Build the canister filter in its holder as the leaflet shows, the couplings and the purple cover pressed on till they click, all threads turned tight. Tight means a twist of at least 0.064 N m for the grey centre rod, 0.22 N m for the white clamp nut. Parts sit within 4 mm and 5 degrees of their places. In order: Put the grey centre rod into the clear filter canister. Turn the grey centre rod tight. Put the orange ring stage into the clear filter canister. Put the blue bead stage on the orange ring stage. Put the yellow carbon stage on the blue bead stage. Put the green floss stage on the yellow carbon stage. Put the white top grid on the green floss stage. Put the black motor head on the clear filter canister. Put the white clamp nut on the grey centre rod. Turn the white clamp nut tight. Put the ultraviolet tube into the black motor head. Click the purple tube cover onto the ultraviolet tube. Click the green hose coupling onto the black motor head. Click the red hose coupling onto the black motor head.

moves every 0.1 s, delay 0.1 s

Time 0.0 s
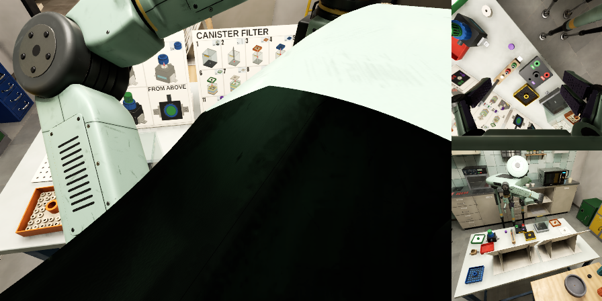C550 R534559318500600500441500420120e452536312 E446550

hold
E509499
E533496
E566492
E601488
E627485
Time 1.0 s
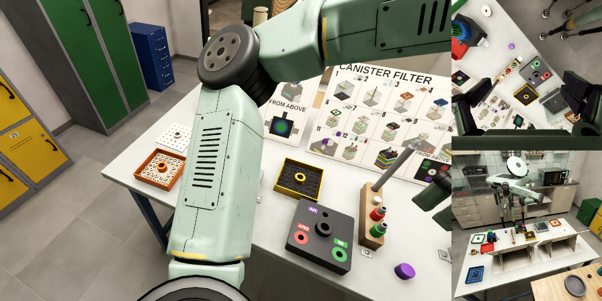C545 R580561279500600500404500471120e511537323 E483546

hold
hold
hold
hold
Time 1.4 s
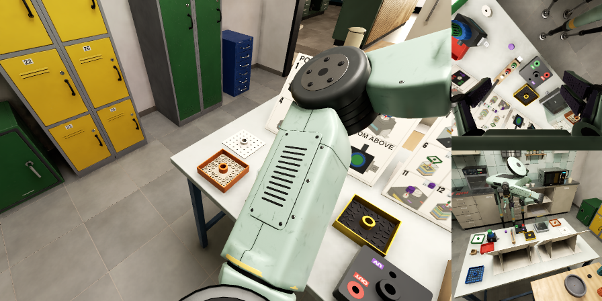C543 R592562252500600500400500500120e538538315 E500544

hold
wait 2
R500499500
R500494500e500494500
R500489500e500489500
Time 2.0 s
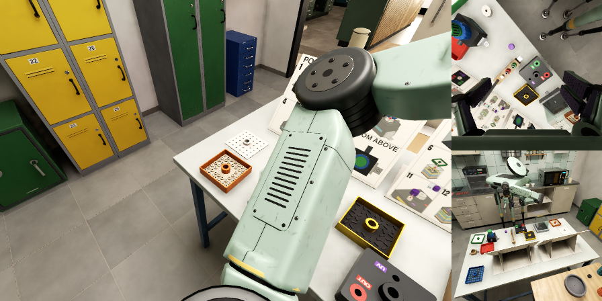C543 R592561252500600500400500501120e539538314 E500544

R500488500e500488500
Re500494500
hold
hold
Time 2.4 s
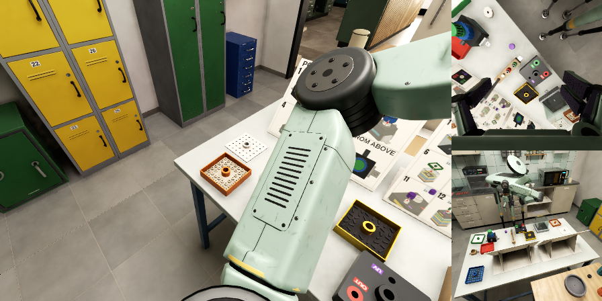C543 R592562252500600500400500501120e539538314 E500544

hold
R506499505500494500491
R513500511500487500475
R520500516500480500500
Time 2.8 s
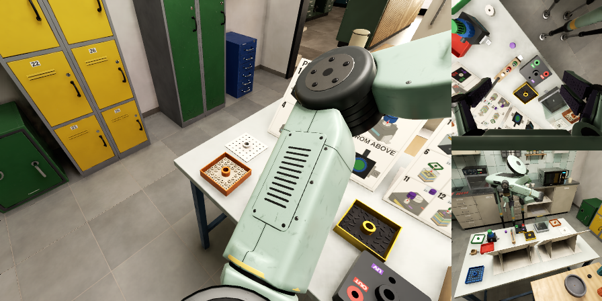C543 R593561253500600500400500496118e539538314 E500544

R524501519500475500464
R526501521500473500500
R525502521500473499465
R524502520501472499500
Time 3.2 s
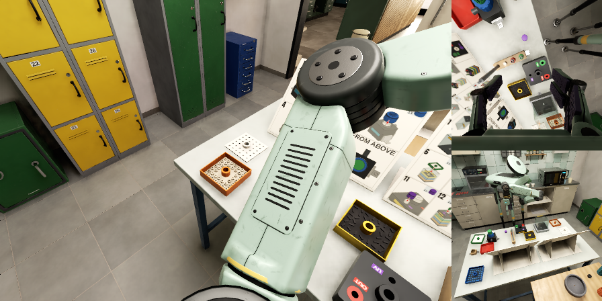C543 R603562261499600499408499462085e538535313 E500544

R524503520501473499500
R526504521500475499500
R529506524500475499500
R532508526500473500500
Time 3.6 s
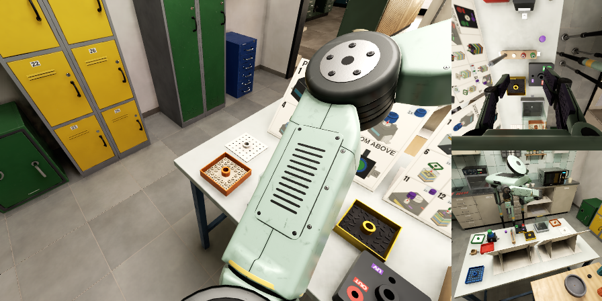C543 R615564271500600500432499427064e540532310 E500544

R532511526501471500500
R529512523501470499500
R525514521501469499500
R522517518500471499500
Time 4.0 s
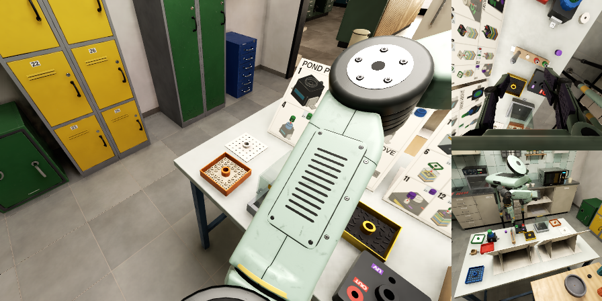C543 R626568279499600500463500407064e544533307 E500544

R519522515500475499500
R512531509500482499500e508521509
R504537503501490499500e504526515
R500540500
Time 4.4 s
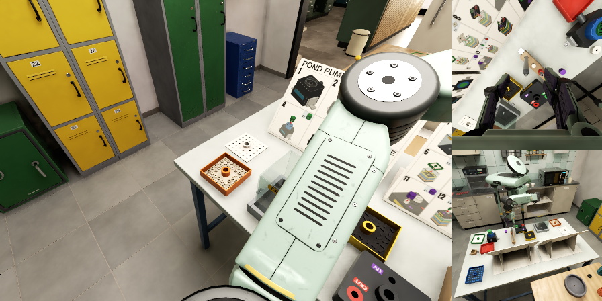C543 R632580284500600500495500400064e548540309 E500544

R500537500
R500529500
R500520500
R500510500
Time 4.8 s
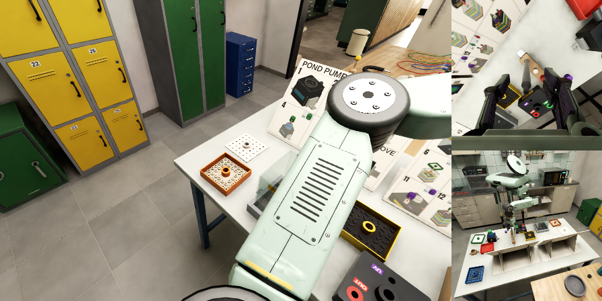C543 R632592284500600501495501400064e548545312 E500544

R500505500
hold
hold
R500500500
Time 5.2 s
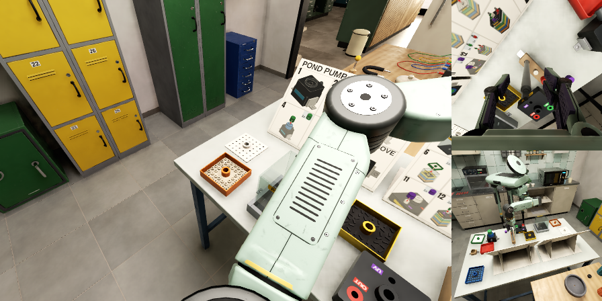C543 R632594284500600500495500400064e548547313 E500544

hold
R500501500500500500472
R499503500
R499505500
R499505500499500501500
R499505500
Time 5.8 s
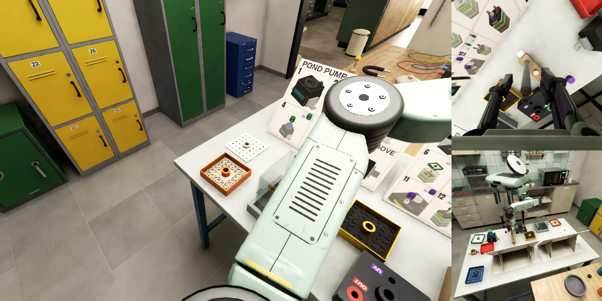C543 R632596284500600500495500400049e547547314 E500544

R499506500
R500506500
R500506500
R500506500
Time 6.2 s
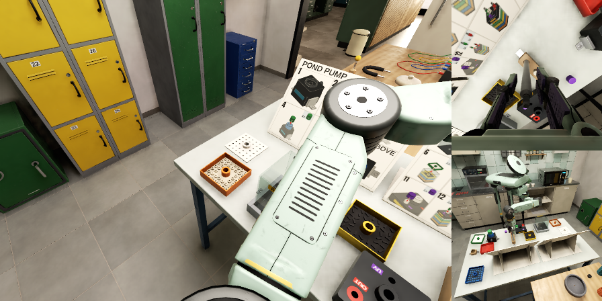C543 R632598284499600500495500400036e548548314 E500544

R500506500
R500506500
R500505500
hold
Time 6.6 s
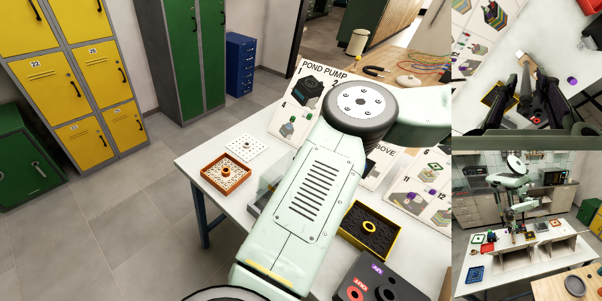C543 R632601284499600500495500400036e547549315 E500544

hold
hold
R500500500500500500474
hold
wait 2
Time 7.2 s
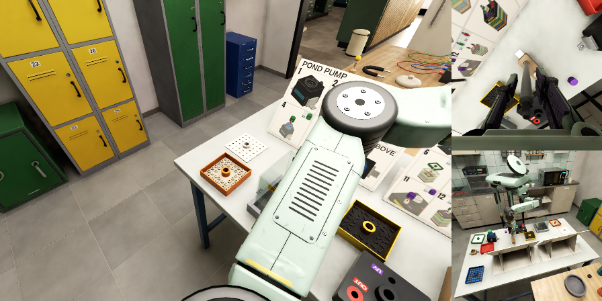C543 R632601284499600500495500400028e547550315 E500544

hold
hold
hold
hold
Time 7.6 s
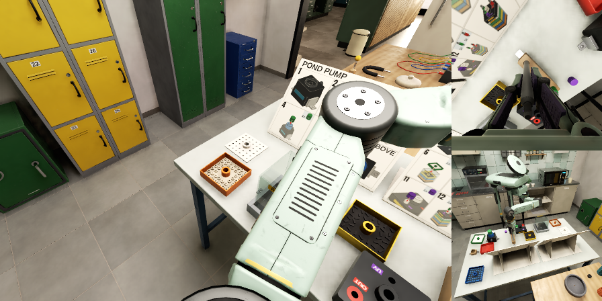C543 R632601284499600500495500400015e547550315 E500544

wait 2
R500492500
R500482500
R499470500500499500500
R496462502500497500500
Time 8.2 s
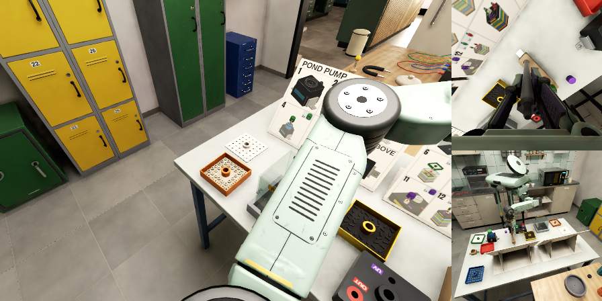C543 R632594285500600500495500400016e547547313 E500544

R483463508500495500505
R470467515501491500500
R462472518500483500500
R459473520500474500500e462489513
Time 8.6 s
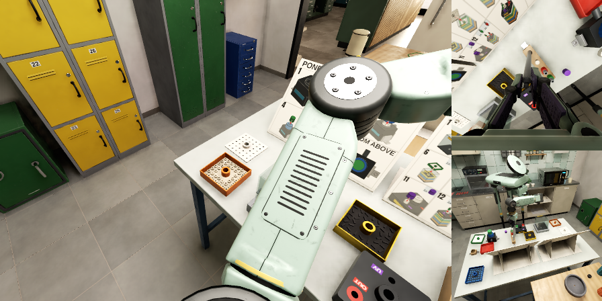C543 R621580289501600500509500400015e537539316 E500544

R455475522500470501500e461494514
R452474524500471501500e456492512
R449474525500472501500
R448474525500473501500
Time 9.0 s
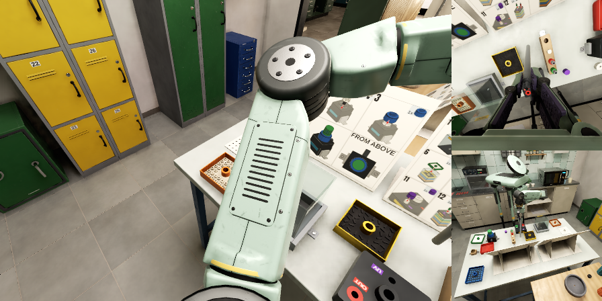C543 R605571298501600500544500410014e524536320 E500544

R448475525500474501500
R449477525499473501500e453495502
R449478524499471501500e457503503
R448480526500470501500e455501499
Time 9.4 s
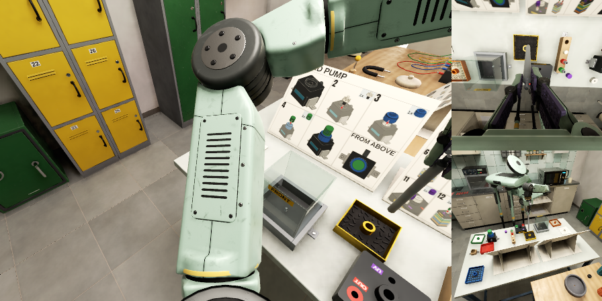C543 R584561308501600500574499433014e503532321 E500544

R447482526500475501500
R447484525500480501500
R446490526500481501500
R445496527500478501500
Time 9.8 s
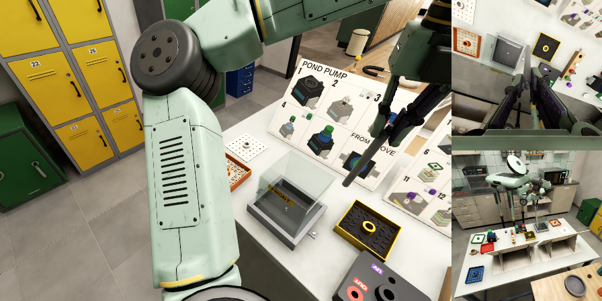C543 R560553320501600500593499464015e478531318 E500544

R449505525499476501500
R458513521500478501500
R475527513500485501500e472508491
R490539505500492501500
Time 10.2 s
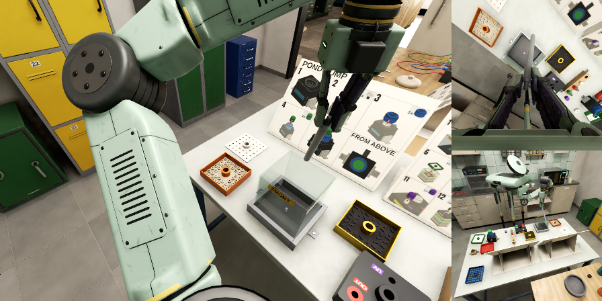C543 R544557328501600500600499491015e464533314 E500544

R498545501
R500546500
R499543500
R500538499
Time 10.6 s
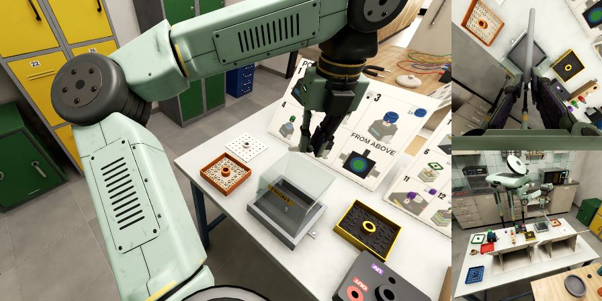C543 R543575328500600500600500495015e458539314 E500544

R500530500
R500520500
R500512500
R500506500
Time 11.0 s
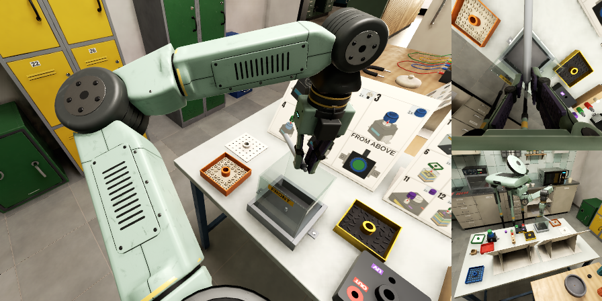C543 R543586328500600500600500495015e455545316 E500544

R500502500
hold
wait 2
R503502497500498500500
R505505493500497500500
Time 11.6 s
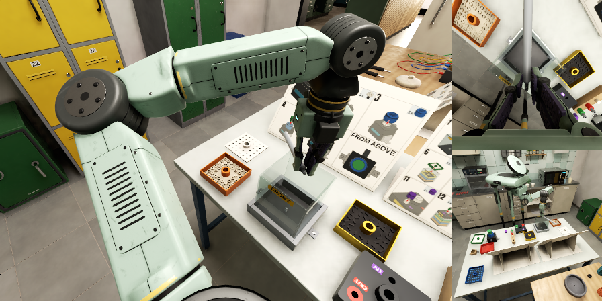C543 R543587328500600500600500495015e455545316 E500544

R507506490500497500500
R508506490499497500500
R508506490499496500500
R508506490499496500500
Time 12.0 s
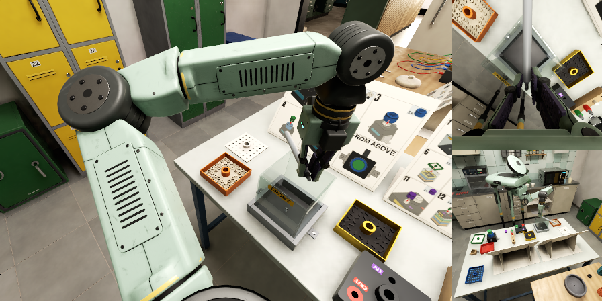C543 R545589325500600501600500499015e457544316 E500544

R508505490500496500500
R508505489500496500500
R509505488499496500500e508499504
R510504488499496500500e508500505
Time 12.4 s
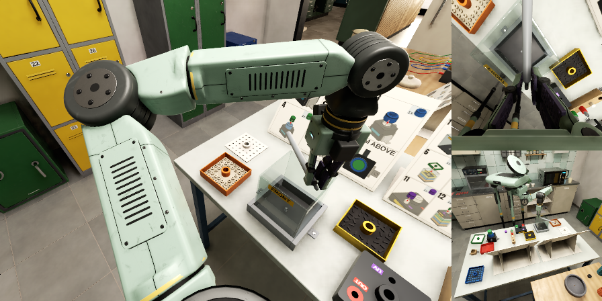C543 R548591321500600501600500505015e459542317 E500544

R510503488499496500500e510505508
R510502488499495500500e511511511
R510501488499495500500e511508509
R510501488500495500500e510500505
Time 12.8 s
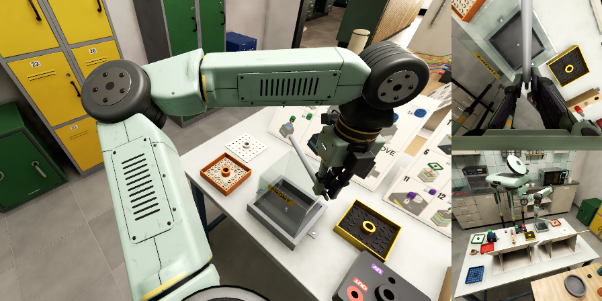C543 R552593316500600500599500511015e463544320 E500544

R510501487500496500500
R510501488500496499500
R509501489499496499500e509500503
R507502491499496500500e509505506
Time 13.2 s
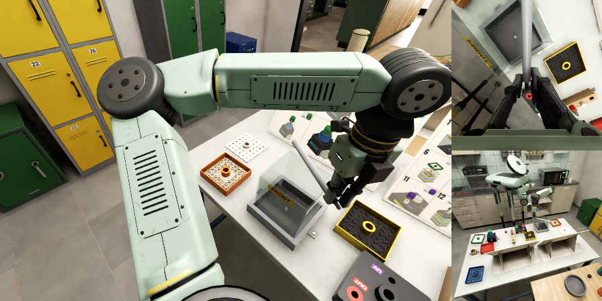C543 R557593311500600501598500518015e468543321 E500544

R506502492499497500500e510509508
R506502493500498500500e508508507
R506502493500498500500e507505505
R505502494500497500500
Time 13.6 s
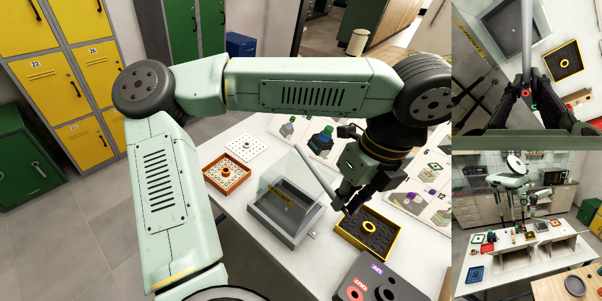C543 R559594307500600500598500522015e471545324 E500544

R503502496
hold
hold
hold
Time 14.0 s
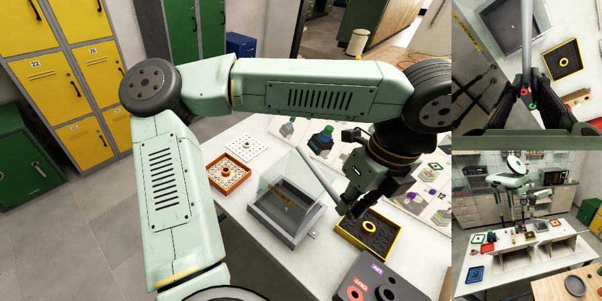C543 R561594306500600501597500525015e473545324 E500544

R500500500499500500513
hold
hold
hold
hold
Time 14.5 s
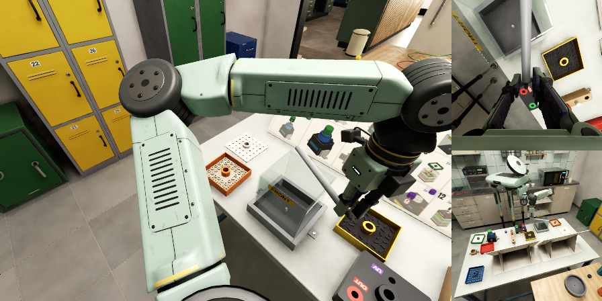C543 R561594306500600500597500525026e473545324 E500544

hold
R500501501503500500500
R500502502508500502500
R499503503513500503500e510487497
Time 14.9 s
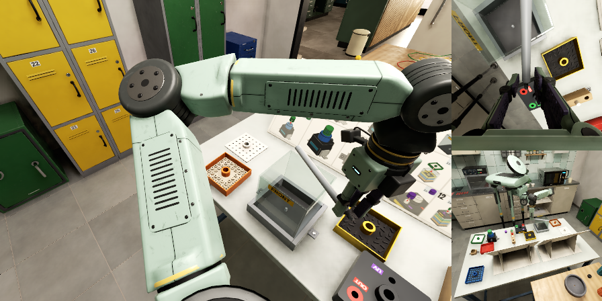C543 R561594306500600501597500525028e473545324 E500544

R499503502515500504500e515493501
R499504503516500504500e517494502
R499504503517500504500e518487498
R499503503517500504500e518486497
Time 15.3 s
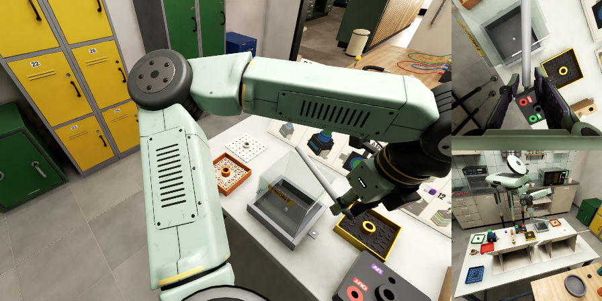C543 R560596307495598521597500525028e479541324 E500544

R499503503517500505500e522492500
R500503503516500505500e524494501
R500503503517500504500
R499503503517500504500
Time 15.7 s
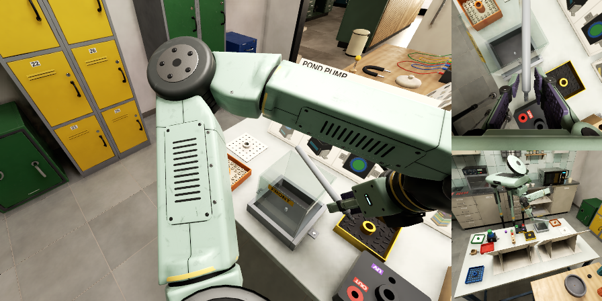C543 R560597308489589543597500525028e487537323 E500544

R498503503516500505500e526486494
R499503503515500504500e527499501
R500503502512500503500e524504503
R500502501508500502500
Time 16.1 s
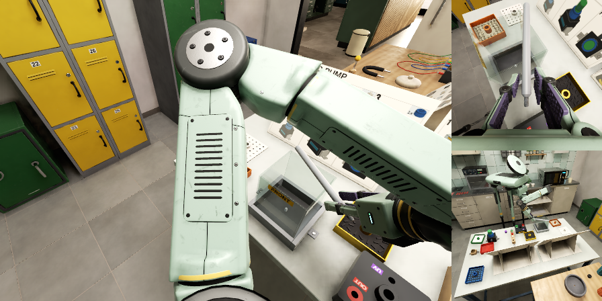C543 R560599309484576563597500525028e497532322 E500544

hold
hold
R500500500500500500500
hold
R500500500500500500472
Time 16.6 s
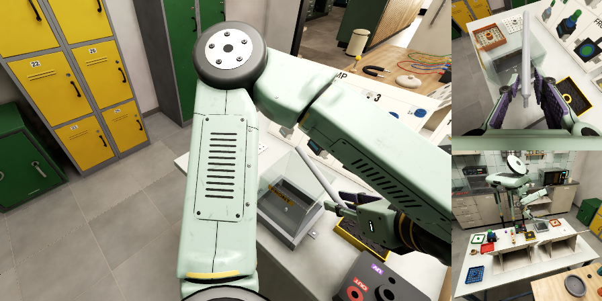C543 R560599310483571568597500525028e501532322 E500544

hold
hold
hold
hold
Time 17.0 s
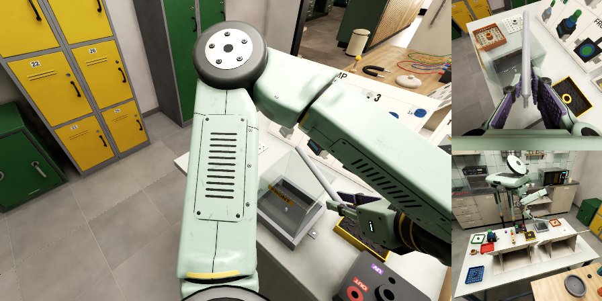C543 R560599310483571568597500525015e501532322 E500544

hold
hold
hold
hold
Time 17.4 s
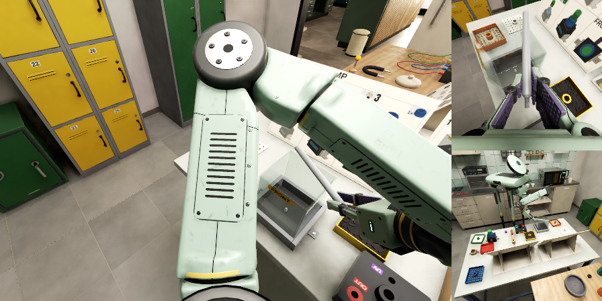C543 R560599310483571568597500525014e501532322 E500544

hold
R500491500
R502482499
R509475497495501499500
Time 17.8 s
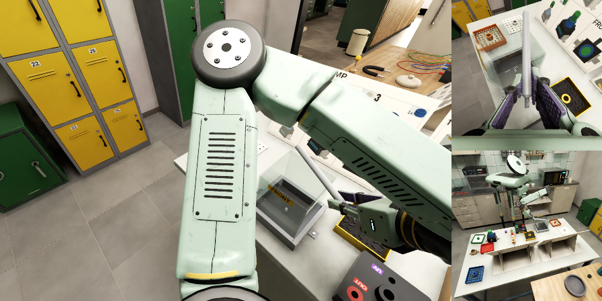C543 R560596310483571568597500525014e500531321 E500544

R518474494490501498500
R528475491484502497500e505508505
R536477488481502496500e513512507
R540479486479503495500
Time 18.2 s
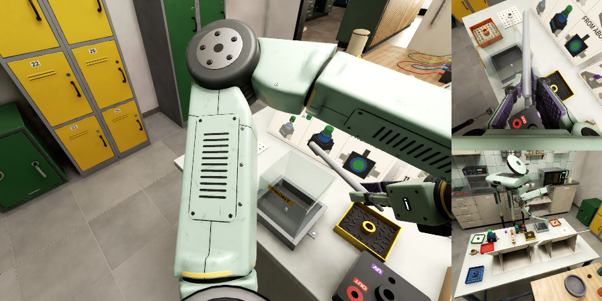C543 R568587307486582556597501523014e500532321 E500544

R540480486479503495500
R539483487480502495500
R540486487481502495500
R538490487480502495500e525517505
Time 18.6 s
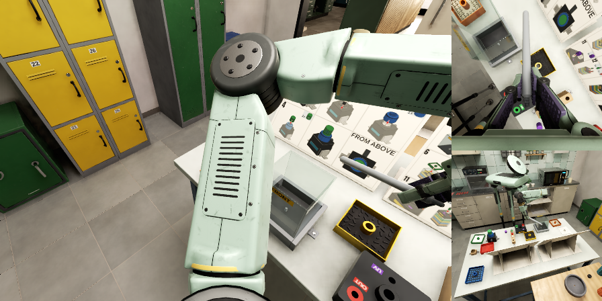C543 R585578301493595529598501520014e508536323 E500544

R534492488479503496500
R531495489478503496500
R532496488477502496500
R533497488477502496500
